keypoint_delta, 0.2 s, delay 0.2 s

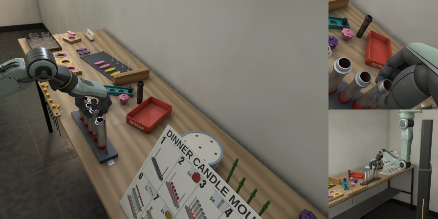R -191 542 642, 3 100 2, 82 -4 57, 18, tips 20 37 148, 31 74 149, 9 74 150, -13 52 67. Base. Camera 689, 7 61 79, 99 -11 0

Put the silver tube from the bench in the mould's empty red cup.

R498507499515500507491500490t501511497i499494498m500494497r500500500 B500500500
